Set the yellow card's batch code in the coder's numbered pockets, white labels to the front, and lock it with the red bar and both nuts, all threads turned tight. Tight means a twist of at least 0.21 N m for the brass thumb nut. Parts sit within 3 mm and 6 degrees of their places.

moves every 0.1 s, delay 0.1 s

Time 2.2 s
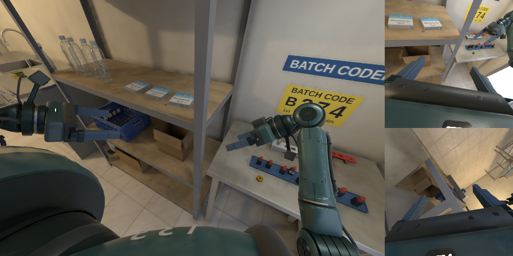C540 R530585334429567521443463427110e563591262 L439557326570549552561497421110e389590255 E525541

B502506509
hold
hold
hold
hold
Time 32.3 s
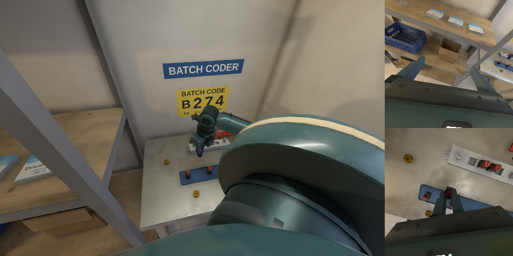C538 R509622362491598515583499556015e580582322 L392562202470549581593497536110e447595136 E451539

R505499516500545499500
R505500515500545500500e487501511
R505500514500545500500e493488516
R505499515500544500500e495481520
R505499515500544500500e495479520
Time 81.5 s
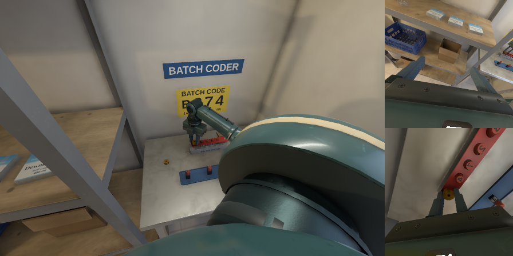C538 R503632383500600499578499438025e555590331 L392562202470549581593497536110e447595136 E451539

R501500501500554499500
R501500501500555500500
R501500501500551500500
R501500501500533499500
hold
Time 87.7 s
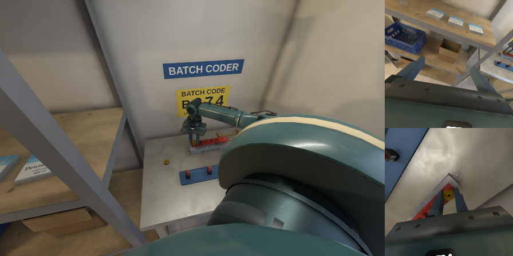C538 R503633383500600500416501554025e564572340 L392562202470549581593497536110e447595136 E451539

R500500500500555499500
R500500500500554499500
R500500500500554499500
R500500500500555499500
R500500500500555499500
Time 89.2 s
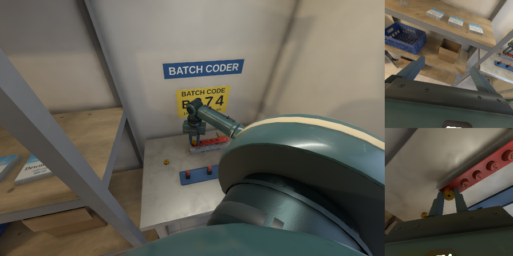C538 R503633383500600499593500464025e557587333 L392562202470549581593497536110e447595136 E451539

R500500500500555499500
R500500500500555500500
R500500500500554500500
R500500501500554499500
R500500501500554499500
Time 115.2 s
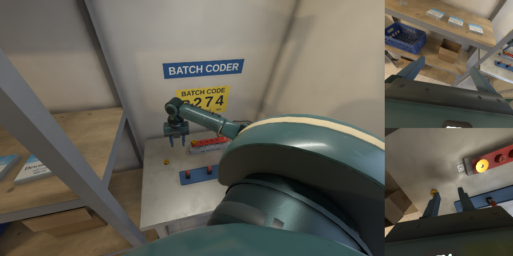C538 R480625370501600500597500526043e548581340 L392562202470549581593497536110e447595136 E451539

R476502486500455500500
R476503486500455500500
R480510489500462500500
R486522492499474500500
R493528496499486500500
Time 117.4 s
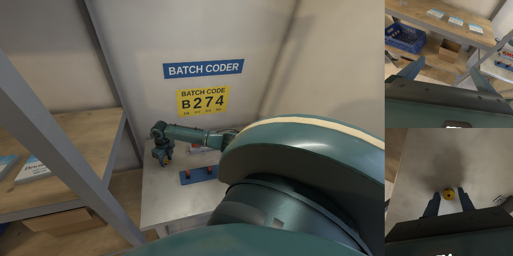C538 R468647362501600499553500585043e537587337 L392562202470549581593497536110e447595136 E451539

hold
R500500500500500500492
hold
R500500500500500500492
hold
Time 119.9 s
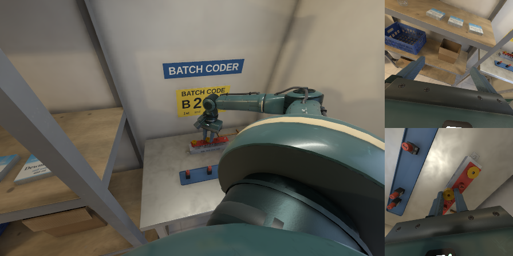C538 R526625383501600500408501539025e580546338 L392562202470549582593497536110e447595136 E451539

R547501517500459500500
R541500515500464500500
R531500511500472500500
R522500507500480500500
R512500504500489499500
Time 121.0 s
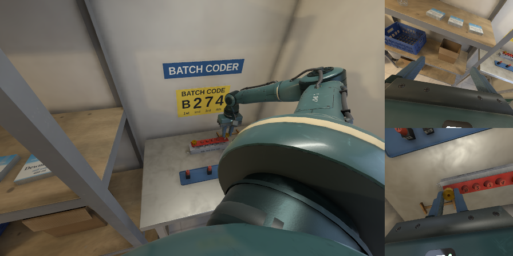C538 R547625391501600500402501479025e583536336 L392562202470549581593497536110e447595136 E451539

R498510507
R499510505500498500500
R500507502
R500504500
hold
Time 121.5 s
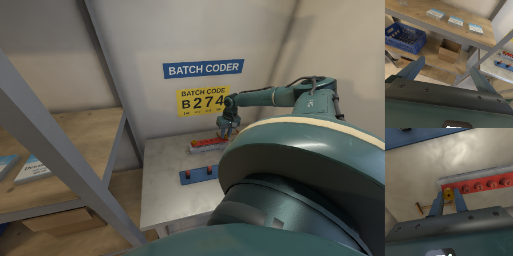C538 R546630393500600500403500475025e582541337 L392562202470549581593497536110e447595136 E451539

R501501500
R500502500
R499502500
R499502500
R500503500
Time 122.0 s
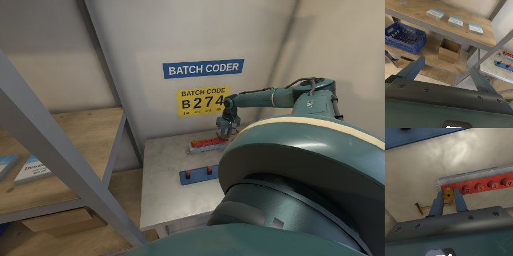C538 R546631393501600500403501475025e582542337 L392562202470549581593497536110e447595136 E451539

R500504500
R500504499
hold
hold
R500502499500522500500
R500502499500544500500
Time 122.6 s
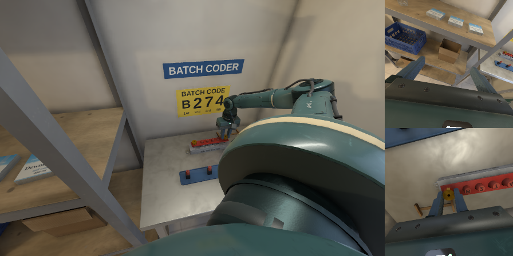C538 R546632394501600500403501478025e582542337 L392562202470549581593497536110e447595136 E451539

R500502499500554500500
R500502499500555500500
R500502499500556499500
R499502499500556499500
R499502499500555500500
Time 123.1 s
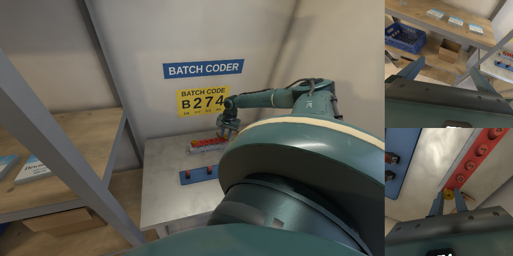C538 R547632393501600500426500567025e582542337 L392562202470549582593497536110e447595136 E451539

R499502499500555500500
R499502499500555500500
R499502500500556500500
R499502500500556500500
R499502500500555499500
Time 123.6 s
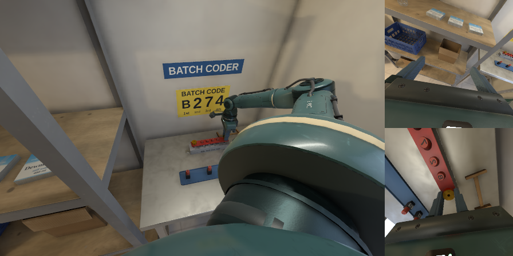C538 R547632393501600500515500599025e582542337 L392562202470549582593497536110e447595136 E451539

R499502500500555499500
R499502500500556500500
R499502500500556500500
R499502501500555500500
R499502501501555500500
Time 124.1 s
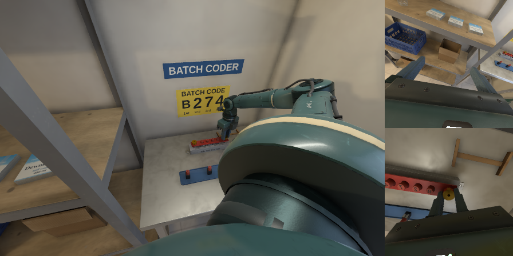C538 R546632393501600499591499542025e582543337 L392562202470549582593497536110e447595136 E451539

R500502501501556499500
R500502501500556499500
R500502501500556499500
R500502501500555499500
R500502501500555499500
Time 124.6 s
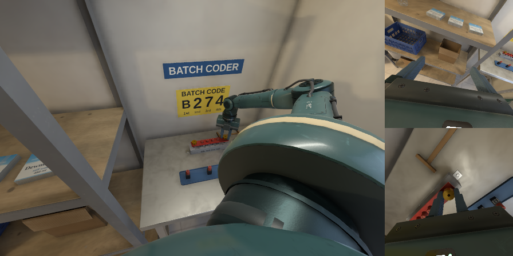C538 R546632393501600499590499456025e582543337 L392562202470549582593497536110e447595136 E451539

R500502500500556499500
R500502500500556499500
R500502500500555499500
R500502500500555499500
R500502500500556499500
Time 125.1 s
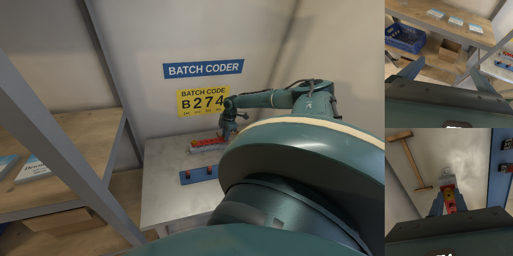C538 R546632393501600499513499401025e582543337 L392562202470549581593497536110e447595136 E451539

R500502500500552500500
R500502500500534500500
hold
hold
hold
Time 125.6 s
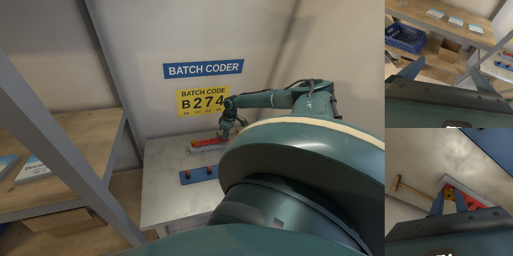C538 R546632393500600500447500415025e582543337 L392562202470549582593497536110e447595136 E451539

R500502499500500500510
R500502499500500500509
hold
hold
R500500500500489500500
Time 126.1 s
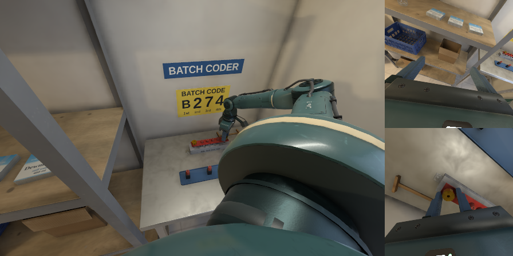C538 R546632393500600500447500415034e582543337 L392562202470549581593497536110e447595136 E451539

R500500500500468500500
R500500500500452500500
R500500500500446500500
R500500500500446500500
R500500500500446500500
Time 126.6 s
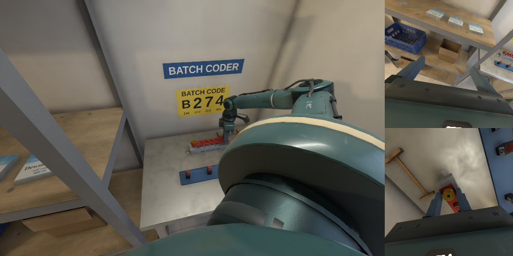C538 R546632393501600500513500401034e582543337 L392562202470549581593497536110e447595136 E451539

R500500500499445500500
R500499500499445500500
R500499500500446501500
R501500500500446501500
R501500500500445500500
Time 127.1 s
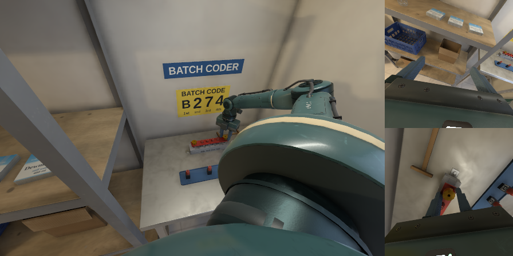C538 R546632393501600500589499455034e582542337 L392562202470549581593497536110e447595136 E451539

R500500500500445500500
R499500500500446500500
R500500500500446500500
R500500500499445500500
R500500500499445500500
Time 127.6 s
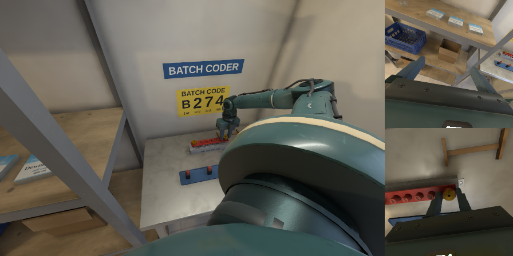C538 R546632393501600500591499541034e582542337 L392562202470549581593497536110e447595136 E451539

R499500500500446501500
R500499500500446501500
R501499500500446500500
R500500500500446500500
R500500500500445500500
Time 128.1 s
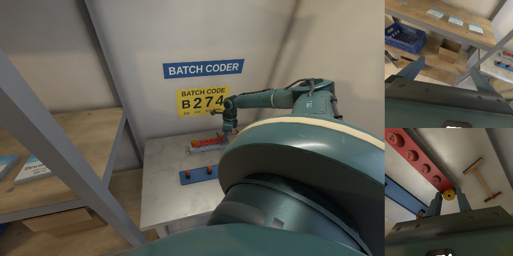C538 R546632393501600500517500599034e582542337 L392562202470549581593497536110e447595136 E451539

R500500500500445500500
R500500500500445500500
R500500500500446501500
R500500500500446501500
R500500500500446500500
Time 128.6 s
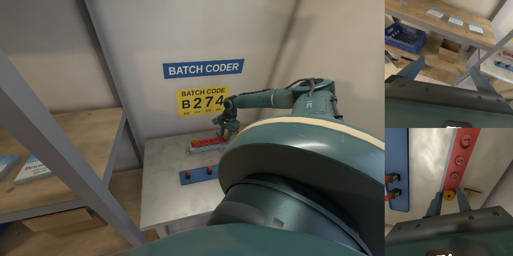C538 R546632393500600500421500561034e582542337 L392562202470549581593497536110e447595136 E451539

R500500500500445500500
R500499500500445500500
R500499500500457500500
R500500500500478500500
hold
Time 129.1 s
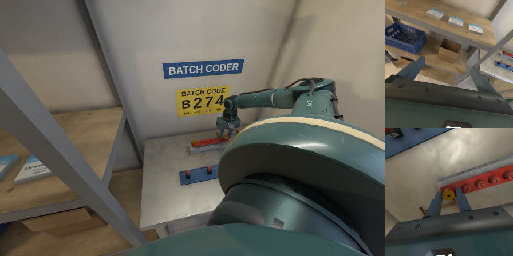C538 R546632393501600500402501479034e582542337 L392562202470549581593497536110e447595136 E451539

hold
R500500500500501500492
hold
R500500500500500500500
R500500500500500500492
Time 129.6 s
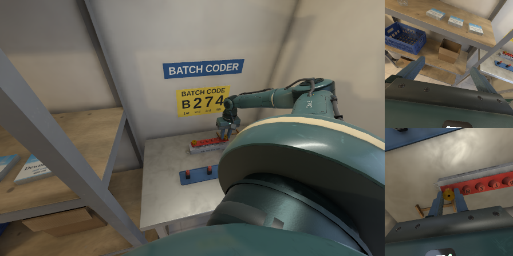C538 R546632393501600500402501478026e582542337 L392562202470549581593497536110e447595136 E451539

hold
R500500500500500500492
R500500500500503500500
R500500500500522500500
R500500500500542500500
R500500500500552500500
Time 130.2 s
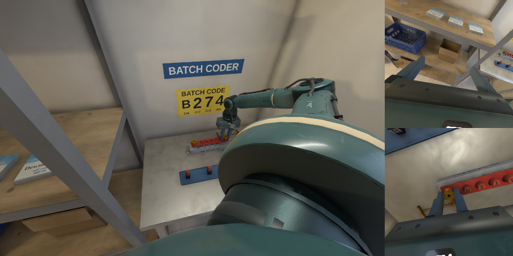C538 R546632393501600500400501499025e582542337 L392562202470549581593497536110e447595136 E451539

R500500500500554500500
R500500500500555499500
R500500500500555499500
R500500500500554500500
R500500500500554500500
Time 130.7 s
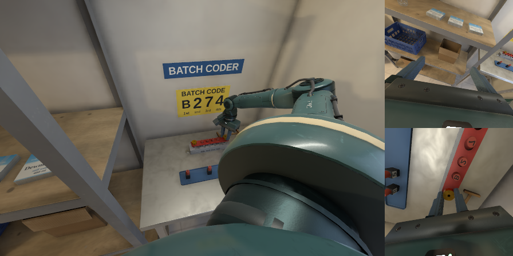C538 R546632393501600500443500582025e582542337 L392562202470549581593497536110e447595136 E451539

R500500500500555499500
R500500499500555499500
R500500499500554500500
R500500499500554500500
R500500499500555499500
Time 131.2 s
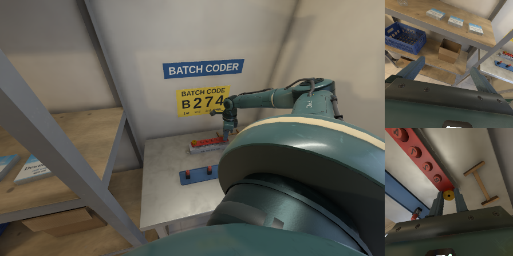C538 R546632393501600500536500593025e582542337 L392562202470549581593497536110e447595136 E451539

R500500499500555499500
R500500499500555500500
R500500499500554500500
R500500499500554499500
R500500499500555499500
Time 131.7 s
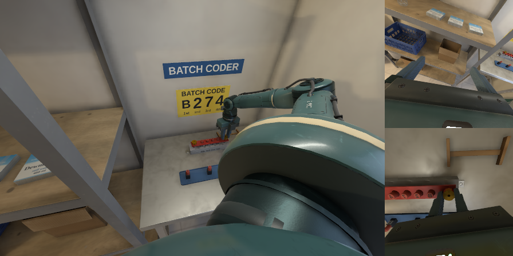C538 R546632393501600500598499522025e582542337 L392562202470549581593497536110e447595136 E451539

R500500499500555500500
R500500499500554500500
R500500499499554499500
R500500499499555499500
R500500499500555499500
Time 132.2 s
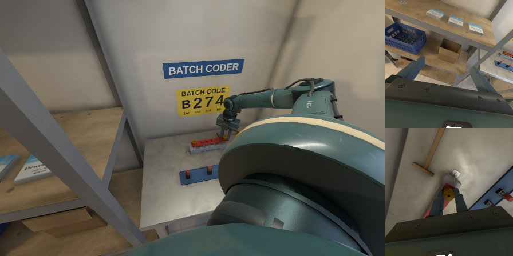C538 R546632393501600500572499431025e582542337 L392562202470549581593497536110e447595136 E451539

R500500499500555499500
R500500499500554500500
R499500499500554500500
R499500499500555500500
R499500499500551500500
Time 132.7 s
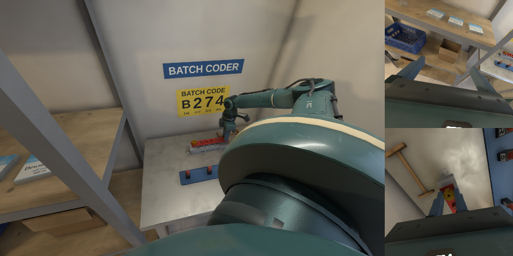C538 R546632393501600500483500401025e582542337 L392562202470549581593497536110e447595136 E451539

R499500499500533500500
hold
hold
hold
R499500499500500500510
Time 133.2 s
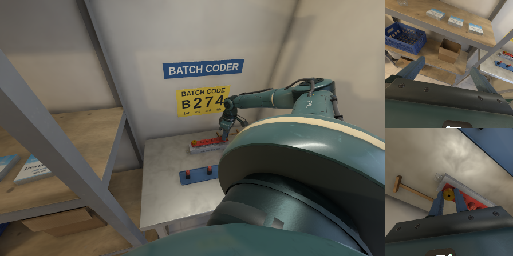C538 R546632393500600500446500416025e582542337 L392562202470549581593497536110e447595136 E451539

R499500499500500500509
R500500500
hold
R501500501500488500500
R500500501500467500500
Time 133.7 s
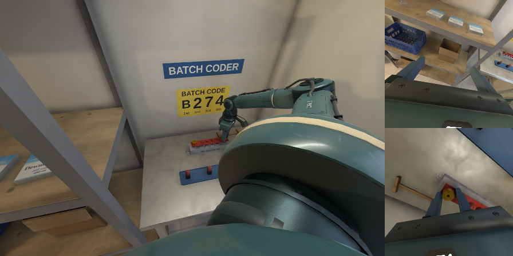C538 R546632393500600500451500413034e582542337 L392562202470549581593497536110e447595136 E451539

R499500500500451500500
R500500500500446500500
R500500500500446500500
R500499500500446500500
R500500500499445500500
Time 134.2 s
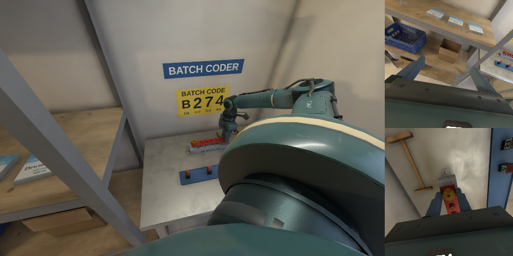C538 R546632393501600500531500405034e582542337 L392562202470549581593497536110e447595136 E451539

R500500500499445500500
R500500500500446501500
R500500500500446501500
R500500500500445500500
R500500500500445500500
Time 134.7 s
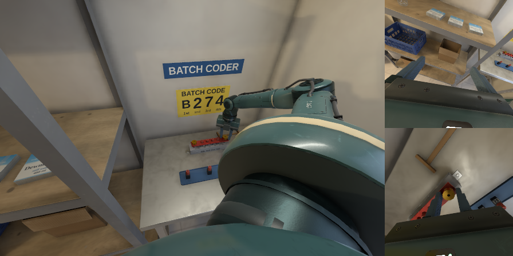C538 R546632393501600500596499474034e582542337 L392562202470549581593497536110e447595136 E451539

R500500500500446500500
R500500500500446500500
R500500500500446500500
R500500500499445500500
R500500500499445500500
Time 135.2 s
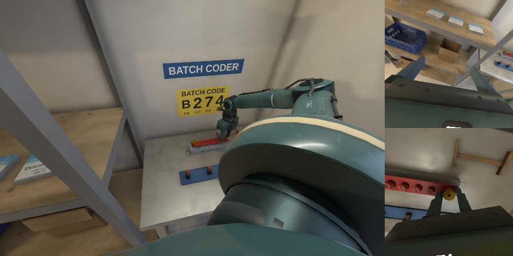C538 R546632393501600500569499573034e582542337 L392562202470549581593497536110e447595136 E451539

R500500500500446501500
R500500500500446501500
R500500500500445500500
R500500500500445500500
R500500500500446500500
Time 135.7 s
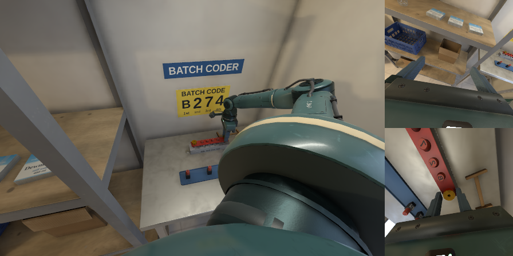C538 R546632393501600500477500597034e582542337 L392562202470549581593497536110e447595136 E451539

R500500500500446500500
R500500500500446500500
R500500500500445501500
R500500500500445501500
R500500500500446500500
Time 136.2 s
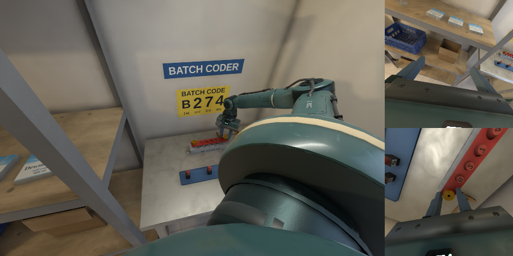C538 R546632393500600500410500544034e582542337 L392562202470549581593497536110e447595136 E451539

R500500500500446500500
R500500500500457500500
R500500500500478500500
hold
hold
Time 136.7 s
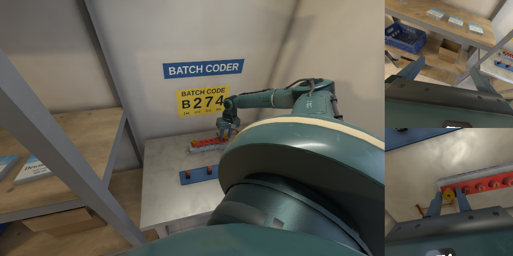C538 R546632393501600500402501478034e582542337 L392562202470549581593497536110e447595136 E451539

R500500500500500500492
hold
R500500500500500500492
R500500500500500500492
hold
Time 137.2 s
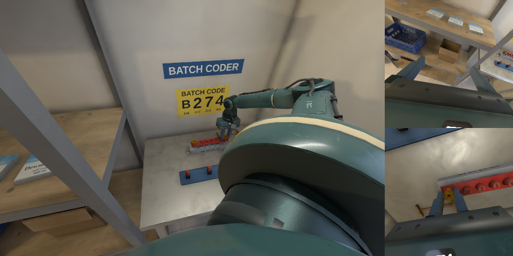C538 R546632393501600500403501478025e582542337 L392562202470549581593497536110e447595136 E451539

R500500500500500500492
R500500500500504500500
R500500500500522500500
R500500500500542500500
R500500500500552500500
R500500500500554500500
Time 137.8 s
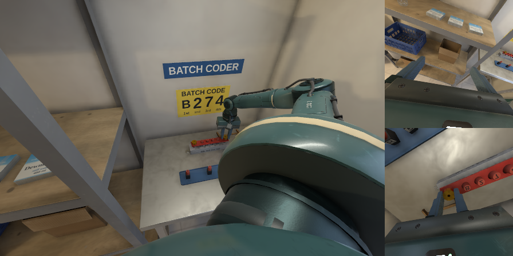C538 R546632393501600500402501517025e582542337 L392562202470549581593497536110e447595136 E451539

R500500500500555500500
R500500500500555500500
R500500500500554499500
R500500500500554499500
R500500500500555499500
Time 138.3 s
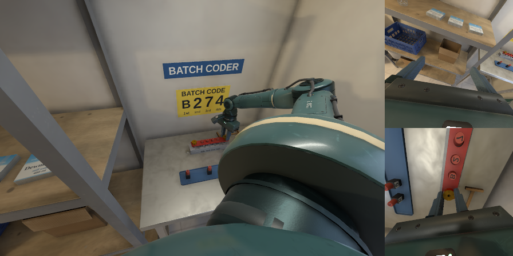C538 R546632393501600500459500591025e582542337 L392562202470549581593497536110e447595136 E451539

R500500499500555499500
R500500499500554499500
R500500499500554499500
R500500499500555500500
R500500499500555500500
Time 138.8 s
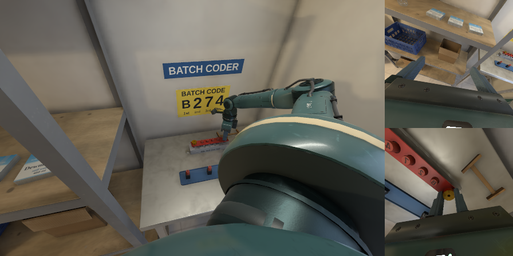C538 R546632393501600500553500585025e582542337 L392562202470549581593497536110e447595136 E451539

R500500499500555499500
R500500499500554499500
R500500499500554499500
R500500499500555499500
R500500499500555499500
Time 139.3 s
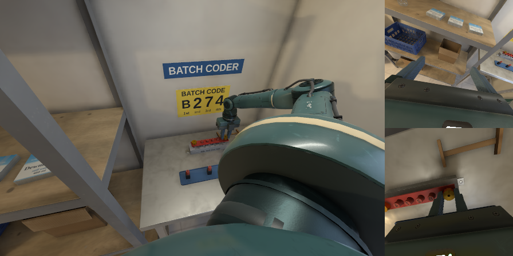C538 R546632393501600500600499503025e582543337 L392562202470549581593497536110e447595136 E451539

R500500499500555499500
R500500499500554499500
R500500499500554499500
R500500499500555499500
R499500499500555500500
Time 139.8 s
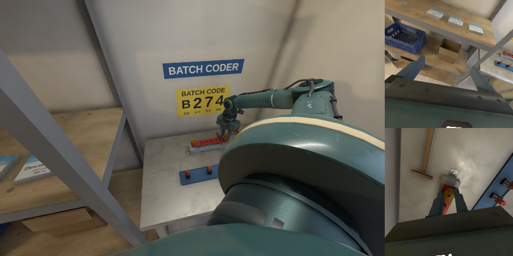C538 R546632393501600500565499424025e582542337 L392562202470549581593497536110e447595136 E451539

R499500499500554500500
R499500499500554500500
R499500499500555500500
R499500499500551499500
R499500499500533500500
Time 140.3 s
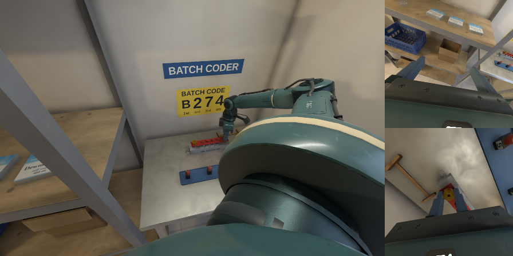C538 R546632393500600500464500407025e582542337 L392562202470549581593497536110e447595136 E451539

R499500499500513500500
hold
hold
R499500499500499500510
R499500499500499500509
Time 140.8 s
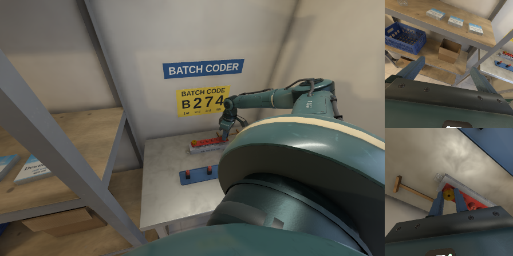C538 R546632393501600500446500416025e582542337 L392562202470549581593497536110e447595136 E451539

R500500500
R501500501500500500500
R501500501500497500500
R500500500500478500500
R500500500500458500500
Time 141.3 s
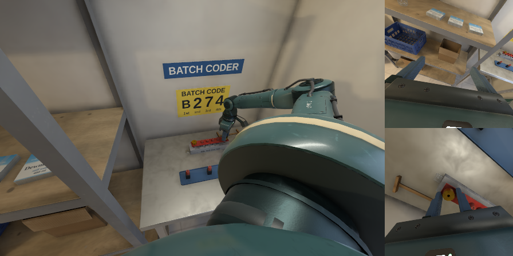C538 R546632393501600500451500413034e582542337 L392562202470549581593497536110e447595136 E451539

R500500500500448500500
R500500500499446500500
R500500500499445500500
R500500500500445501500
R500500500500446501500
